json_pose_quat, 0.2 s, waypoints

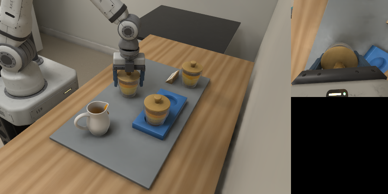R 455 172 868, 0 0 -100, 82 58 0, 87. Camera 856 -452 1394, -36 69 -62, 86 50 6
{"arm": {"position": [0.455, 0.172, 0.868], "rotation": [0.000, -0.460, -0.888, 0.002], "gripper": 0.087}}

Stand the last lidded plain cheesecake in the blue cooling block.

{"arm": {"position": [0.483, 0.176, 0.889], "gripper": 0.077}}
